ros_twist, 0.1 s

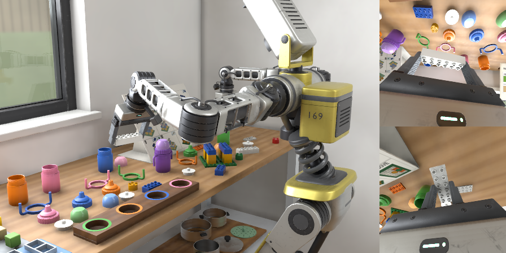R 550 -396 113, 1 -1 -100, -15 -99 1, 31. L 414 395 202, 48 -12 -87, 25 97 0, 95. Base. Camera -529 1320 545, 59 -78 -23, -80 -60 0

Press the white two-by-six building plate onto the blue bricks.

right_twist: {linear: {x: -0.107, y: 0.198, z: 0.067}, angular: {x: 0.00, y: -0.06, z: 0.59}}
right_gripper: {position: 0.021}
left_twist: {linear: {x: 0.000, y: 0.000, z: 0.000}, angular: {x: 0.00, y: 0.00, z: 0.00}}
left_gripper: {position: 0.085}
cmd_vel: {linear: {x: 0.000, y: 0.000}, angular: {z: 0.00}}
